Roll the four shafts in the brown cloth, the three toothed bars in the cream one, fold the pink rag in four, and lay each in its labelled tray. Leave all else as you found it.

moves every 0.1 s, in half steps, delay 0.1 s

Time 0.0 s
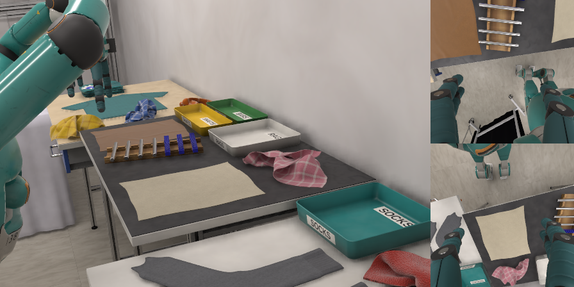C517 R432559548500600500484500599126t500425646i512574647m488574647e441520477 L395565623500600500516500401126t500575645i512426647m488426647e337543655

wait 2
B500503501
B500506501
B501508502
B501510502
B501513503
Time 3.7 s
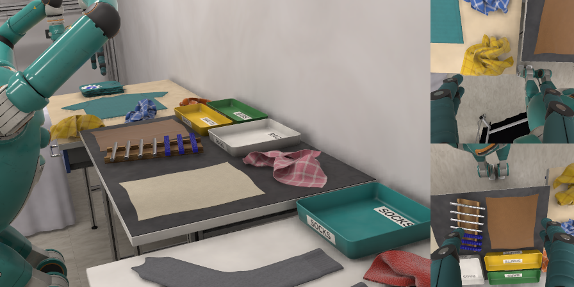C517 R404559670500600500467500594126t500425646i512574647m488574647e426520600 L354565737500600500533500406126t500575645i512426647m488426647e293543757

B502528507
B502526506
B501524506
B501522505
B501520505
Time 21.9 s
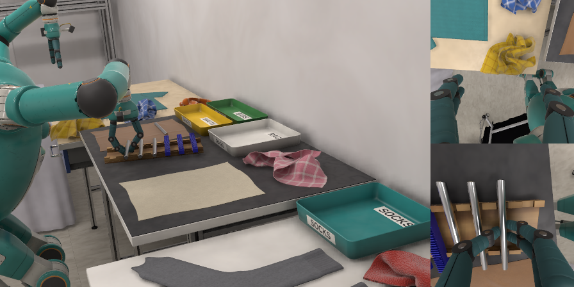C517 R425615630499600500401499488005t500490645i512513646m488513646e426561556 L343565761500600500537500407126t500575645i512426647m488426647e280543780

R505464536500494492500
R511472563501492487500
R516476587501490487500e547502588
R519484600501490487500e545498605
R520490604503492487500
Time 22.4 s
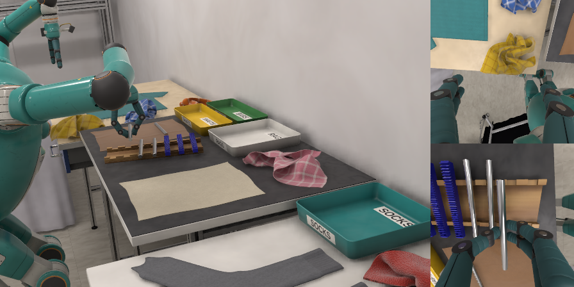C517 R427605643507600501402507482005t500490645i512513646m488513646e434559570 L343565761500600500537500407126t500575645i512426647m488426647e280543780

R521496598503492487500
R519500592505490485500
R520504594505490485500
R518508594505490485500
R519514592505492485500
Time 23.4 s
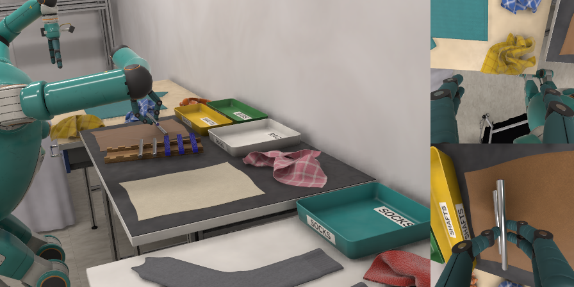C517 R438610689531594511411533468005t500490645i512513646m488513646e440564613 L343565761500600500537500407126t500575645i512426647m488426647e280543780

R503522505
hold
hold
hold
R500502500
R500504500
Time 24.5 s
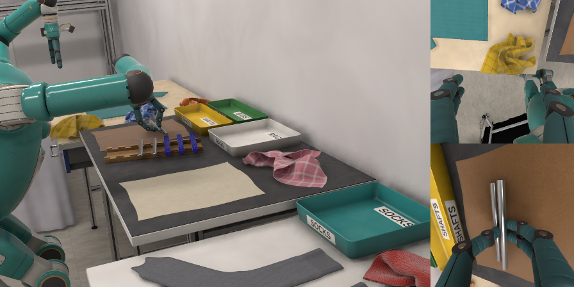C517 R439616691532594512412534468005t500490645i512513646m488513646e440567614 L343565761500600500537500407126t500575645i512426647m488426647e280543780

Rt500509496i500493497m500493497
Rt500499500i500499500m500499500
Rt500499500i500501500m500501500
Rt500498500i500503500m500503500
Rt500497500i500504500m500504500
Rt500493500i500505500m500505500
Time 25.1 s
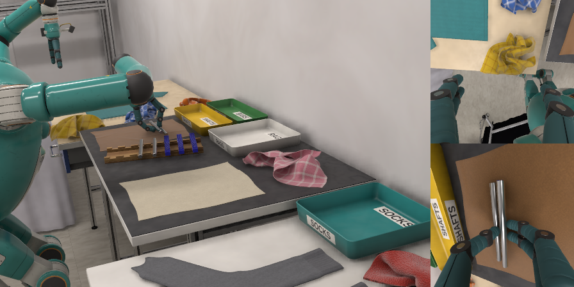C517 R439616691532594512412534468011t500487645i512515646m488515646e440567614 L343565761500600500537500407126t500575645i512426647m488426647e280543780

Ri500503500m500503500
hold
hold
Rt500499500
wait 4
R498476498e498480502
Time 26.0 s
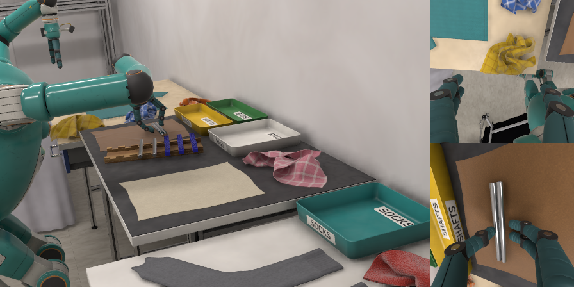C517 R439616691532594512412534468021t500480645i512519646m488519646e440567614 L343565761500600500537500407126t500575645i512426647m488426647e280543780

R495454495e498466498
R494454479497504505500
R497468458495508513500
R503480428495510517500
R506484405495510517500
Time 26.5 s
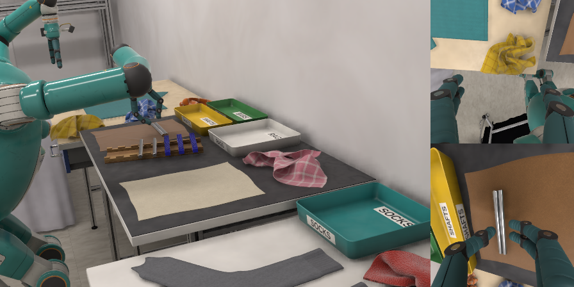C517 R438608687528596509409530470021t500480645i512519646m488519646e440562611 L343565761500600500537500407126t500575645i512426647m488426647e280542780

R506490392494510518500
R505494389494510518500
R500498392495510517500
R495500397497510515500e477492401
R489504398497510513500e467488403
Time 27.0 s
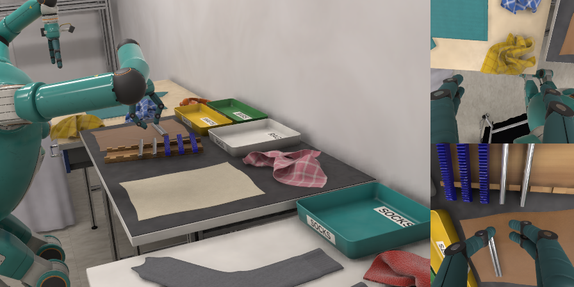C517 R439605659513599503403514478021t500480645i512519646m488519646e439562585 L343565761500600500537500407126t500575645i512426647m488426647e280543780

R485506399497510513500
R485508411497510513500
R489514429497508513500
R495524456498504509500
R497526478
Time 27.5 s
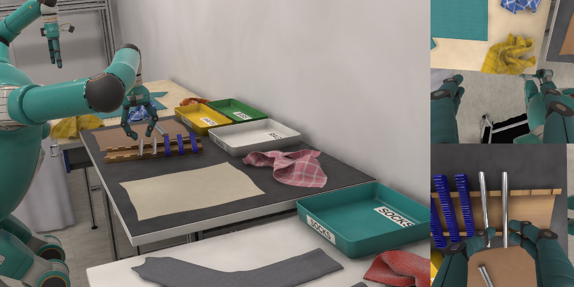C517 R435607634502600500401502486021t500480645i512519646m488519646e429560561 L343565761500600500537500407126t500575645i512426647m488426647e280543780

R498518492
hold
hold
hold
R500502502
R500508502500502500500
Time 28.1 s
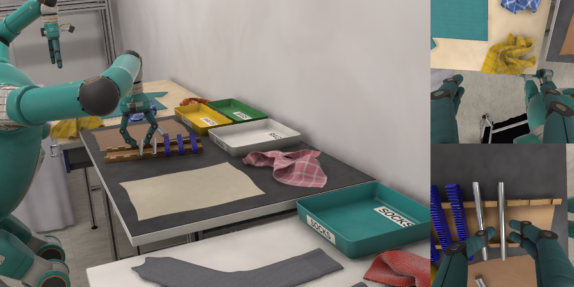C517 R434611631501600500401500487021t500480645i512519646m488519646e428560558 L343565761500600500537500407126t500575645i512426647m488426647e280543780

R500512500
R500512500
R500512500
R500512500
R500512500
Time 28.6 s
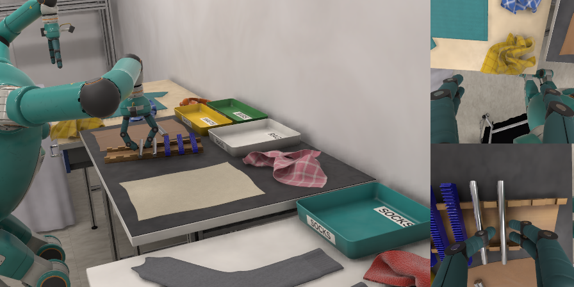C517 R435614632501600500401501488021t500480645i512519646m488519646e428561558 L343565761500600500537500407126t500575645i512426647m488426647e280543780

R500512500
R500508500500502502500
R500504500
R500502500500500500500
hold
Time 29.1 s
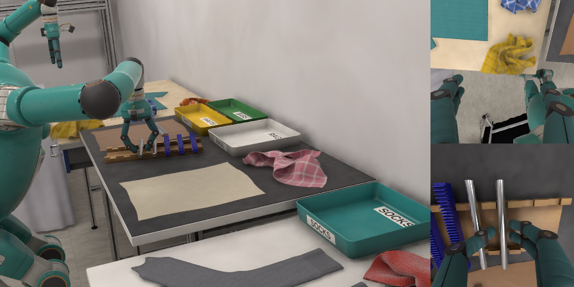C517 R435616632500600500401500488021t500480645i512519646m488519646e428562558 L343565761500600500537500407126t500575645i512426647m488426647e280543780

hold
Rt500505500i500496500m500496500
hold
Ri500496500m500496500
Rt500505500i500495500m500496500
Rm500496500
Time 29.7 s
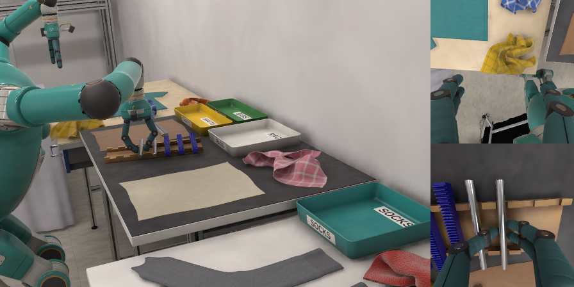C517 R434616632500600500401500488013t500485645i512515646m488515646e428563558 L343565761500600500537500407126t500575645i512426647m488426647e280543780

Rt500504500i500495500m500496500
Rt500501500i500499500m500500501
Rt500507497i500495498m500495498
Rt500514493i500490495m500490495
Rt500519490i500485493m500485493
Rt500518491i500486494m500487494
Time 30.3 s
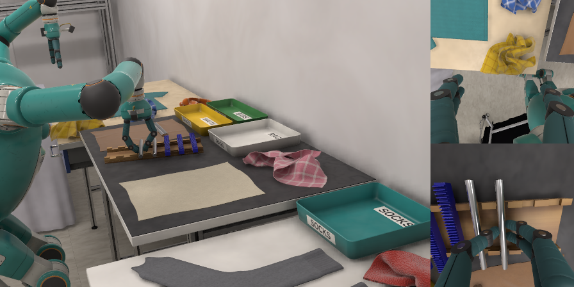C517 R435616632500600500401500488007t500488645i512512646m488512646e428563558 L343565761500600500537500407126t500575645i512426647m488426647e280543780

hold
Rm500487495
hold
hold
R500476500
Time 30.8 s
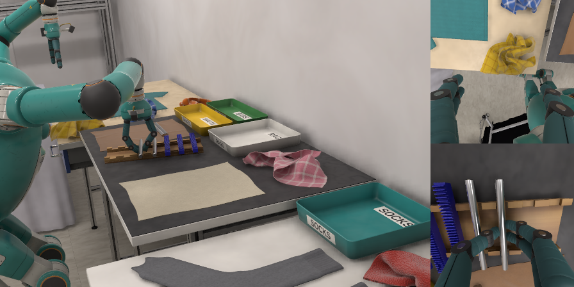C517 R435616632500600500401500488005t500489645i512512646m488512646e428563558 L343565761500600500537500407126t500575645i512426647m488426647e280543780

R501454504
R499450515499498496500
R500460529500494492500
R499468555502492489500e528488553
R500474580502490489500
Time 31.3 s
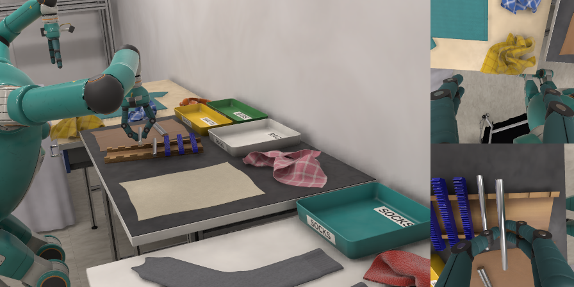C517 R435606636504600500401504485005t500489645i512512646m488512646e430560562 L343565761500600500537500407126t500575645i512426647m488426647e280543780

R500482598501490487500
R501490602503490487500
R500494598503490487500
R499500590505492487500
R497506591505492485500
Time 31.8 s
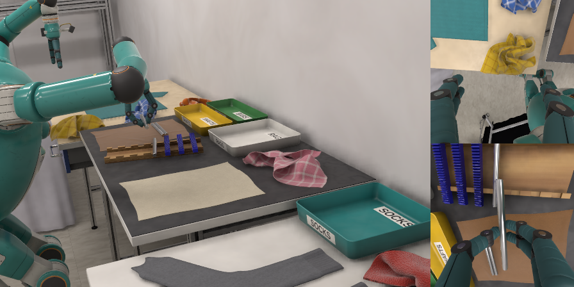C517 R435603661515599503404515477005t500489645i512512646m488512646e439560586 L343565761500600500537500407126t500575645i512426647m488426647e280543780

R497510593505490485500e508498584
R498516588505490485500
R499520582507490484500
R502528567505492485500
R506534548503494487500m500486494
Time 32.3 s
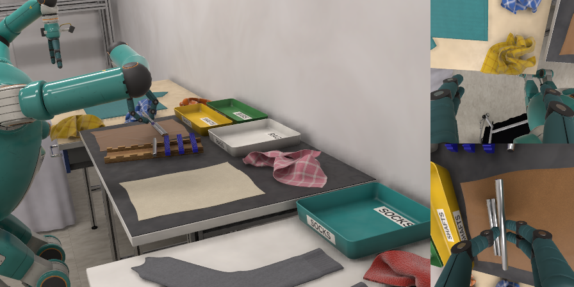C517 R435607685528596509409529470005t500489644i512512646m488512646e441561608 L343565761500600500537500407126t500575645i512426647m488426647e280543780

R506536529503496493500
R505532515
R503520504
R500508500
hold
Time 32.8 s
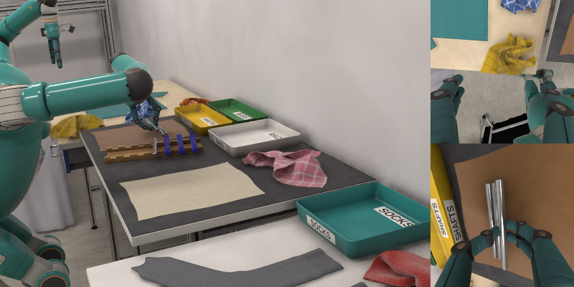C517 R437615690532594511411534468005t500489645i512512646m488512646e440566614 L343565761500600500537500407126t500575645i512426647m488426647e280543780

hold
R500500500
R500504498502500500500
R500506498
R500506498
R500504500
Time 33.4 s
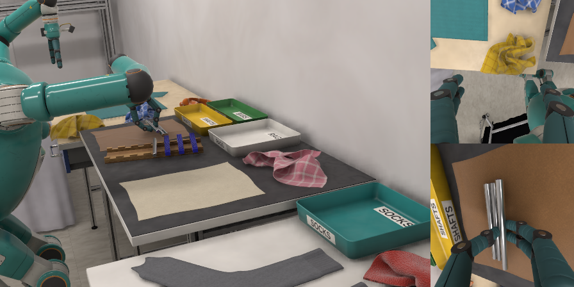C517 R437616690532594512412534468005t500489644i512512646m488512646e440567613 L343565761500600500537500407126t500575645i512426647m488426647e280543780

hold
hold
R498502500t500512495i500489496m500489496
Rt500504499i500496499m500496499
R500500500t500499500i500501500m500501500
Rt500498500i500502500m500502500
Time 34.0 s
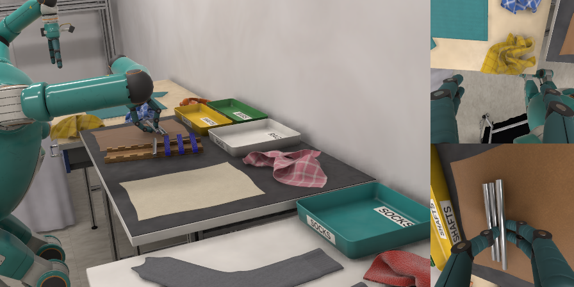C517 R436616690532594512412534468007t500488645i512512647m488513647e440567613 L343565761500600500537500407126t500575645i512426647m488426647e280543780

Rt500497499i500503499m500503499
Rt500496499i500504499m500504499
Rt500495500i500504500m500504500
Rt500496501
Rt500497501i500502501
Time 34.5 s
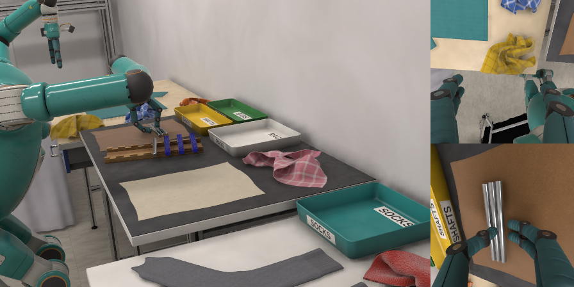C517 R436616690532594512412534468017t500483645i512517646m488517646e440567613 L343565761500600500537500407126t500575645i512426647m488426647e280543780

hold
hold
Rt500499500m500501500
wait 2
R496476499
R493454495
R496454480499502504500
R502468459497506513500
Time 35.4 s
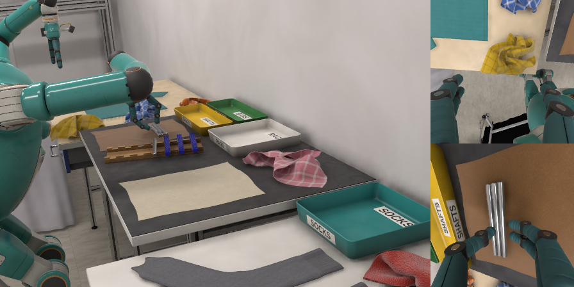C517 R436612690532594512412534468021t500480645i512519647m488519646e440564613 L343565761500600500537500407126t500575645i512426647m488426647e280543780

R508476431494510518500
R514482409494510518500
R517488396494510518500e496490403
R518492392494510518500
R519498396495510517500
